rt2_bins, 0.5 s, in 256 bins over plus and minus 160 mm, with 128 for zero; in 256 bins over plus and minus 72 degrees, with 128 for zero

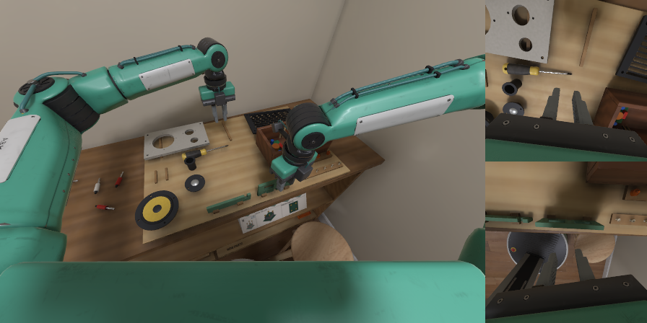R 384 -127 129, 0 0 -100, 55 -84 0, 32. L 649 83 169, 0 0 -100, 35 -94 0, 23. Base. Head 0 50. Camera 132 0 539, 63 0 -77, 0 -100 0

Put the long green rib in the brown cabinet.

0 125 165 120 128 128 165 181 128 129 128 128 128 128 202 128 128 128 128 128
